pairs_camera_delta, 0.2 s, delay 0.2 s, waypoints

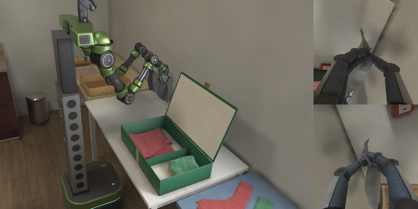R 70 -173 2185, 16 82 55, -94 29 -16, 1, tips 0 -5 145, 12 10 148, -12 15 144. L -50 -309 2398, 16 83 54, 73 -47 51, 0, tips 0 9 145, 12 -6 146, -12 -6 146. Base. Camera 1185, 5 -88 -47

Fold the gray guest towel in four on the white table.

R: position x=+19 y=+25 z=+18 rotation rx=+0.3 ry=+1.4 rz=-0.7 grip=-1 thumb thumb_x=+0 thumb_y=+30 thumb_z=-19 index index_x=+0 index_y=-27 index_z=-14 middle middle_x=+0 middle_y=-16 middle_z=-7 | L: position x=+16 y=+9 z=+17 rotation rx=+0.3 ry=+0.5 rz=-0.5 thumb thumb_x=+0 thumb_y=-29 thumb_z=-18 index index_x=+0 index_y=+22 index_z=-12 middle middle_x=+0 middle_y=+23 middle_z=-12 | base forward=+0 left=+0 turn_left=+0.0
